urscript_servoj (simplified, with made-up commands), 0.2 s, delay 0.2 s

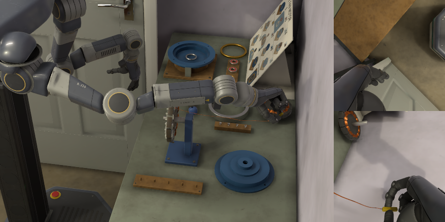R joints 4 80 -54 22 74 -34 -78, 839 -84 1024, 70 -18 -69, 37 92 14, 0, tips 17 37 105, 23 52 108, 7 46 62, -10 43 56, -22 41 51. L joints -41 -16 75 102 4 -101 -40, 188 423 743, -71 19 -68, -69 1 73, 96, tips 15 12 123, 21 -106 124, 4 -106 125, -12 -107 122, -28 -104 102. Torso joints 575. Base. Camera 719 -1451 2082, -14 78 -61, 99 17 0
right: servoj([0.0638, 1.3979, -0.9351, 0.3889, 1.2958, -0.5863, -1.3640])
right: rq_move(255)
right: set_thumb([0.017, 0.037, 0.105])
right: set_index([0.023, 0.052, 0.108])
right: set_middle([0.007, 0.046, 0.062])
right: set_ring([-0.010, 0.043, 0.056])
right: set_little([-0.022, 0.041, 0.051])
left: servoj([-0.7202, -0.2835, 1.3022, 1.7878, 0.0675, -1.7585, -0.6979])
left: rq_move(0)
left: set_thumb([0.015, 0.012, 0.123])
left: set_index([0.021, -0.106, 0.124])
left: set_middle([0.004, -0.106, 0.125])
left: set_ring([-0.012, -0.107, 0.122])
left: set_little([-0.028, -0.104, 0.102])
set_torso([0.575])
set_base([0.000, 0.000, 0.0000])

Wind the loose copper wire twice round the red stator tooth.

right: servoj([-0.1048, 1.3535, -0.8632, 0.3097, 1.3280, -0.4862, -1.4874])
right: set_thumb([0.019, 0.041, 0.103])
right: set_index([0.020, 0.048, 0.105])
right: set_ring([-0.011, 0.043, 0.056])
